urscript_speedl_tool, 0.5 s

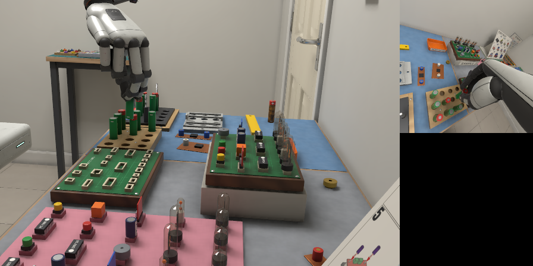R -154 203 927, 1 100 0, 64 -1 -77, 8, tips 22 53 176, 34 83 178, 9 81 177, -14 58 83, -30 58 75. Base. Camera 338, 1 31 95, 100 -4 0

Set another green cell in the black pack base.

speedl(in_tool([0.130, -0.125, -0.062, 0.00, 0.00, 0.00]), a=5)
rq_move(255)
set_thumb([0.000, 0.000, 0.000])
set_index([0.000, 0.000, 0.000])
set_middle([0.000, 0.000, 0.000])
set_ring([-0.001, 0.005, -0.005])
set_little([-0.002, 0.003, -0.005])
set_base([0.000, 0.000, 0.000])
